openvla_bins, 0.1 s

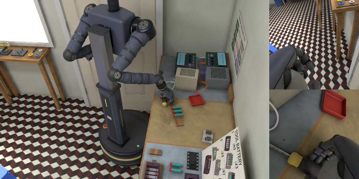R 221 73 1782, -19 65 74, 97 24 5, 32, tips 14 23 125, 21 69 126, 4 71 125, -13 68 122, -28 68 110. L -374 -275 2127, -1 38 92, 98 -18 9, 11, tips 17 -28 106, 18 -66 108, 7 -43 74, -10 -40 66, -21 -39 60. Base. Camera 1311, -7 -73 -68

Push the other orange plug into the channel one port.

128 128 128 128 128 128 113 128 125 128 128 131 128 128 131 128 128 132 128 128 133 128 128 128 128 128 128 128 31 128 128 128 128 128 128 128 128 128 128 128 128 128 128 128 128 128 128
